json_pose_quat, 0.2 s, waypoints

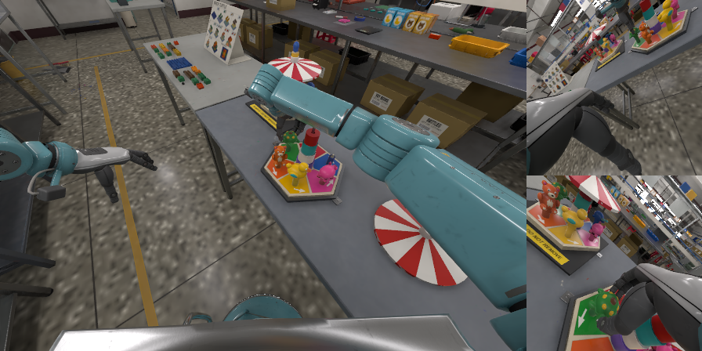R 643 -106 101, 2 0 -100, 53 -85 1, 47, tips 14 14 124, 21 77 125, 4 75 125. L 450 331 109, 0 0 -100, -87 50 -1, 96, tips 15 12 123, 21 -106 124, 4 -106 125. Base. Camera 167 -2 487, 61 -2 -79, -3 -100 0
{"right": {"position": [0.643, -0.106, 0.101], "rotation": [0.004, 0.962, 0.274, 0.009], "gripper": 0.047, "thumb": [0.014, 0.014, 0.124], "index": [0.021, 0.077, 0.125], "middle": [0.004, 0.075, 0.125]}, "left": {"position": [0.450, 0.331, 0.109], "rotation": [0.001, -0.501, 0.865, -0.003], "gripper": 0.096, "thumb": [0.015, 0.012, 0.123], "index": [0.021, -0.106, 0.124], "middle": [0.004, -0.106, 0.125]}, "base": [0.000, 0.000, 0.000]}

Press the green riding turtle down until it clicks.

{"right": {"position": [0.645, -0.106, 0.099], "gripper": 0.031, "thumb": [0.016, 0.021, 0.124], "index": [0.021, 0.073, 0.125], "middle": [0.004, 0.072, 0.125]}, "left": {"position": [0.452, 0.330, 0.108], "rotation": [0.000, -0.501, 0.865, -0.003]}}
